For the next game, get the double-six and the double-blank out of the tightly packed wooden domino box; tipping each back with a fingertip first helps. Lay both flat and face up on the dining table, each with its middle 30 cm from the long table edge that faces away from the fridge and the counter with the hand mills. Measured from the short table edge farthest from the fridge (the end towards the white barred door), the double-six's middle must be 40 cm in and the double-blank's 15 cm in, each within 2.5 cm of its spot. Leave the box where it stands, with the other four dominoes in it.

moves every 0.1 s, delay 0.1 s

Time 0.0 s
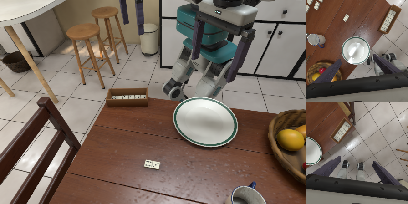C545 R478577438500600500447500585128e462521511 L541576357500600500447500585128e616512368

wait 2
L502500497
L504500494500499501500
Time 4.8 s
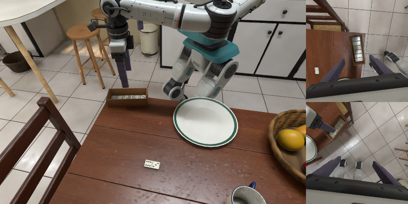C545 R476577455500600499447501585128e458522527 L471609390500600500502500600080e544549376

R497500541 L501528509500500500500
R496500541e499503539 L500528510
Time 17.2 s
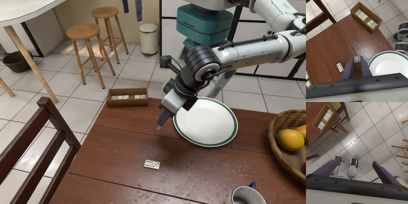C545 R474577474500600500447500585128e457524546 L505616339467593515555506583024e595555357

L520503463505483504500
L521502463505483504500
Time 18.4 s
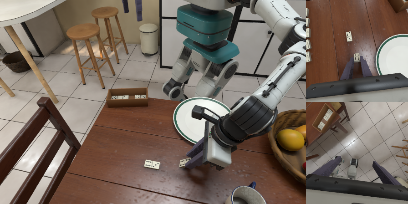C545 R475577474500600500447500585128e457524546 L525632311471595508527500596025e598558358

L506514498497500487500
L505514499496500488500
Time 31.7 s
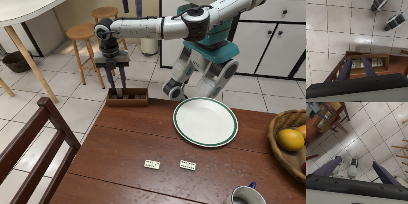C545 R474577474500600500447500585128e457524546 L458628400500600500600500500040e532556390

hold
hold
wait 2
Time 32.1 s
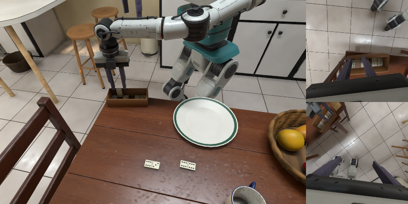C545 R474577474500600500447500585128e457524546 L458628400500600500600500500040e532556390

hold
L500498500
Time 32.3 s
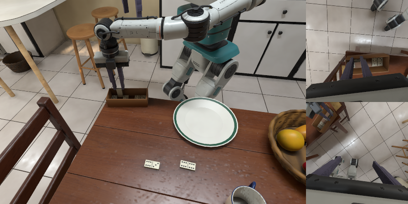C545 R474577474500600500447500585128e457524546 L458628400500600500600500500025e532556390

L500490500500500500497
L500478500
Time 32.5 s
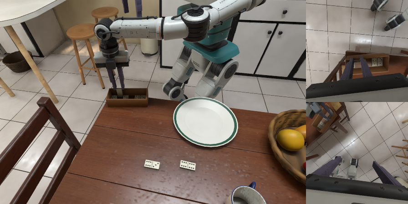C545 R474577474500600500447500585128e457524546 L458628400500600500600500500025e532556390

L499465500
L500460500
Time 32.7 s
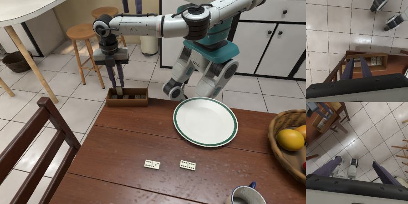C545 R474577474500600500447500585128e457524546 L458623400500600500600500500025e532554389

L500473500
hold
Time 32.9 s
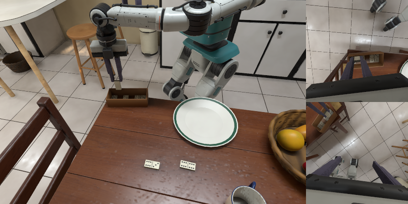C545 R474577474500600500447500585128e457524546 L457614400500600500600500500025e532550389

L500500500
hold
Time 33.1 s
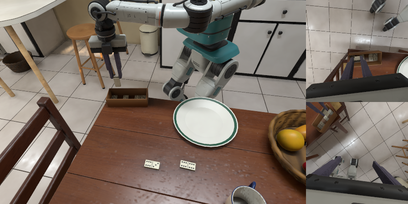C545 R475577474500600500447500585128e457524546 L457612400500600500600500500025e532549389

L500500500500496500500e499495500
L500500500500477500500
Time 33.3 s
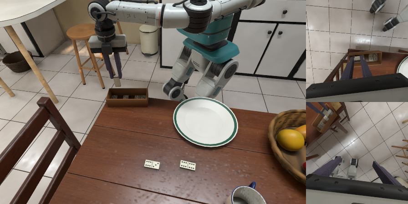C545 R474577474500600500447500585128e457524546 L457612400500600500600500500025e532549389

L500500499500457500500
L500500500500448500500
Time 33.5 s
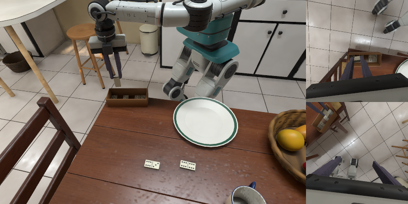C545 R474577474500600500447500585128e457524546 L457612400500600500597500524025e532548389

L500500500500447500500
L500500500500447500500
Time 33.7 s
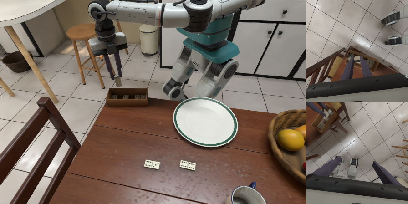C545 R474577474500600500447500585128e457524546 L457612399500600500585500552025e532549389

L500500497500449500500e501498499
L500502482501463504500
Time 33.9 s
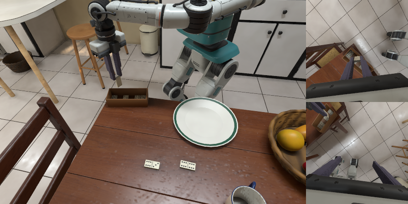C545 R474577474500600500447500585128e457524546 L457612400500600500558500581025e532549389

L500503466500478509500
L501504459500485511500
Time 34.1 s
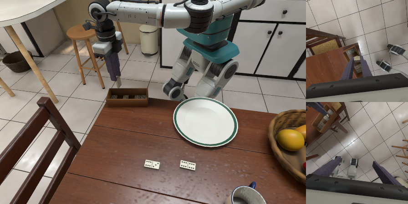C545 R474577474500600500447500585128e457524546 L457612396497600500531501595025e534549386

L501503458500487511500
L501502458500487511500
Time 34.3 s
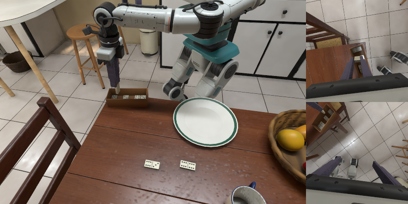C545 R475577474500600500447500585128e457524546 L458613387489599499519504598025e540551380

L501503458500487511500
R500500500 L500505458500487511500
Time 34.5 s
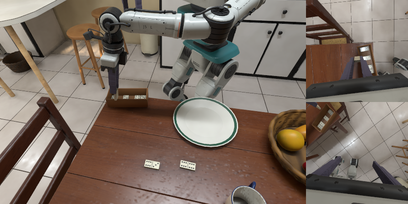C545 R474577474500600500447500585128e457524546 L458614378481598497509505599025e546552375

L500506458499487511500
L501506457499487511500e524505486
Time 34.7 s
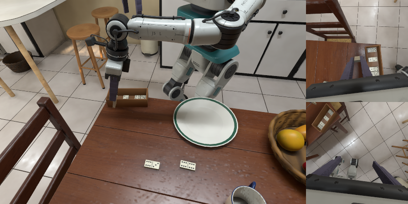C545 R475577474500600500447500585128e457524546 L458615369473596495498505600025e551554371

L501504458500487511500
L501504457500487511500
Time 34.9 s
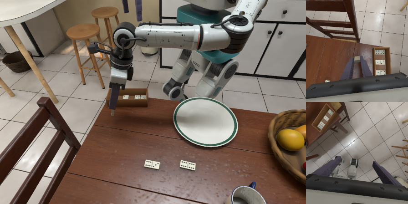C545 R474577474500600500447500585128e457524546 L458616359466594491488505599025e556555368

L501504457499486511500
L502503457499486511500
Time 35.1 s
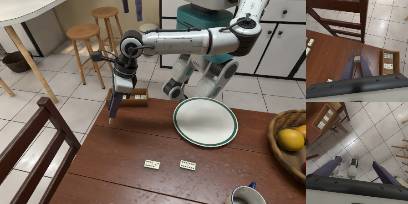C545 R474577474500600500447500585128e457524546 L458617350459591488478503597025e560557366

L502505458499488511500
L503515458500493507500
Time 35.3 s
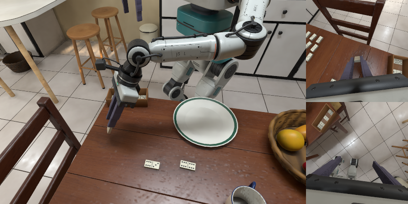C545 R474577474500600500447500585128e457524546 L459618340454587482467502594025e564559364

L503525462
L501526478
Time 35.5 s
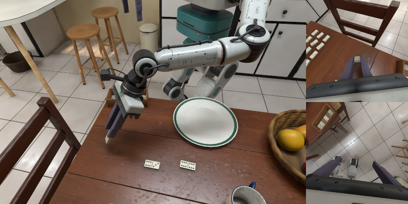C545 R475577474500600500447500585128e457524546 L459621331450584479461499592025e566561364

L500520494499500500500
L504513502
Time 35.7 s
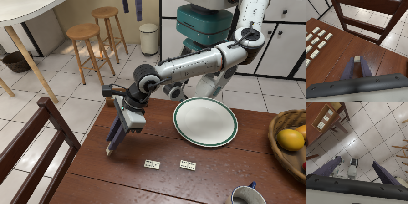C545 R474577474500600500447500585128e457524546 L460627325450584480461499592025e564563366

L508511504e509501496
L509510504
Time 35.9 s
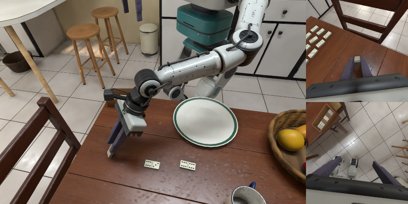C545 R474577474500600500447500585128e457524546 L460630325450584479461500592025e564565366

L508511504
L507513503
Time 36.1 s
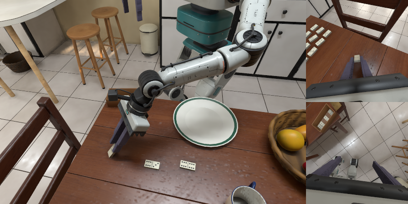C545 R475577474500600500447500585128e457524546 L462631326449583479461500592025e567565365

L506514503
L505514503
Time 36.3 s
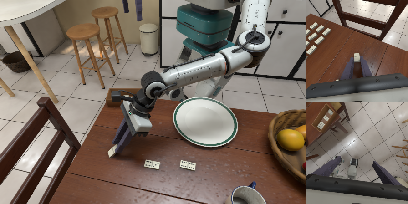C545 R475577474500600500447500585128e457524546 L464633327449583478461500592025e569566364

L503511502
L502509501
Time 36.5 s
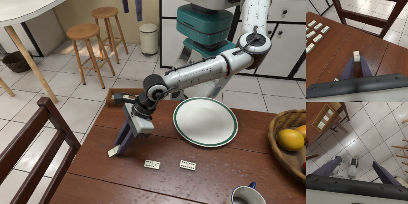C545 R474577474500600500447500585128e457524546 L465636327449584479461500592025e570567364

L502507501
L501505500
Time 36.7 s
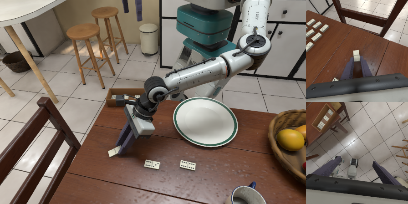C545 R474577474500600500447500585128e457524546 L465638328449584479461500592025e570567364

hold
hold
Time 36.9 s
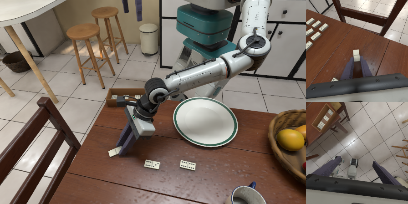C545 R474577474500600500447500585128e457524546 L466639328449584479461500592025e570568364

hold
L500500500500499499516
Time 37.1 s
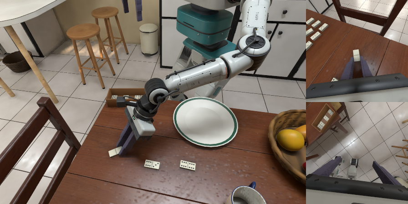C545 R474577474500600500447500585128e457524546 L466639328449584479461500592024e570568364

hold
L500500500500500500500
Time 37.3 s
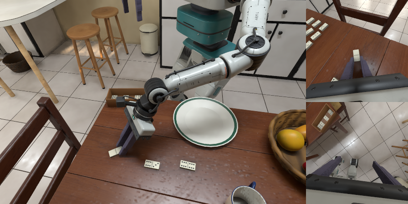C545 R474577474500600500447500585128e457524546 L466639328450584478460500592024e570568364

hold
hold
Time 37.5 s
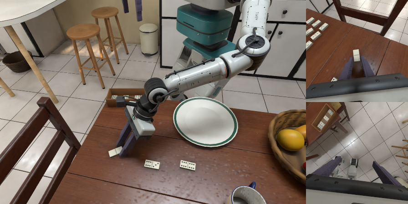C545 R474577474500600500447500585128e457524546 L466639328450584479461500592040e570568364

hold
L500494500
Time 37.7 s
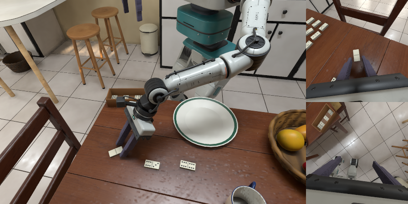C545 R474577474500600500447500585128e457524546 L466639328450584479461500592040e570568364

L500484500
L503472501500500500520
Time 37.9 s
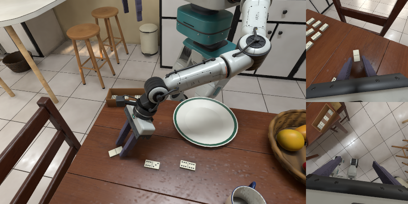C545 R474577474500600500447500585128e457524546 L466637328450584479461500592040e570568364

L507463503
L515459507
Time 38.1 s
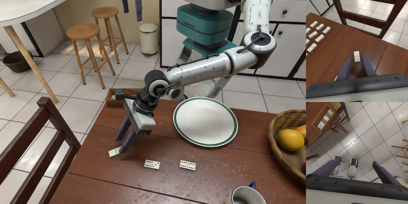C545 R474577474500600500447500585128e457524546 L467630328450584478461500592040e572565363

L523460510
L521470509e524484492
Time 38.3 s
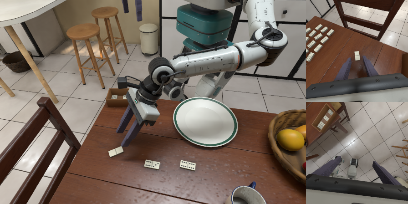C545 R474577474500600500447500585128e457524546 L471621330450584478461500592057e576562361

L511487505
L502498502
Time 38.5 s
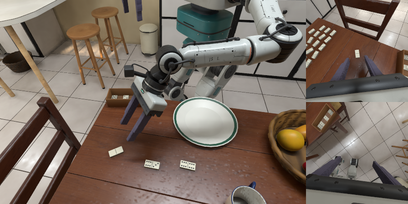C545 R475577474500600500447500585128e457524546 L475615332449583478460500592060e582558359

hold
hold
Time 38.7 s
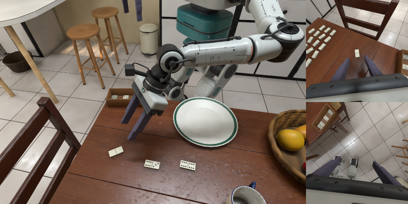C545 R474577474500600500447500585128e457524546 L475615332450584478461500592060e583558359

L500500500
hold
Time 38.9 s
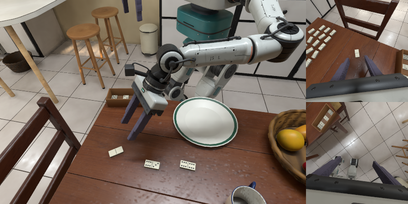C545 R474577474500600500447500585128e457524546 L475615332450584479461500592060e583558359

hold
hold
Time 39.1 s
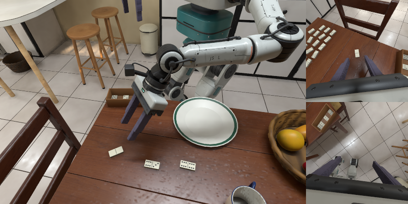C545 R474577474500600500447500585128e457524546 L475615332450584479461500592060e583558359

hold
hold
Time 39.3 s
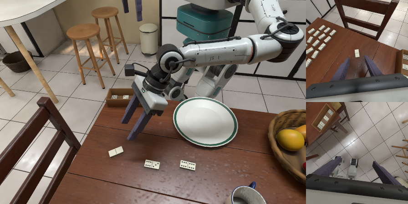C545 R474577474500600500447500585128e457524546 L475615332450584479461500592060e583558359

done
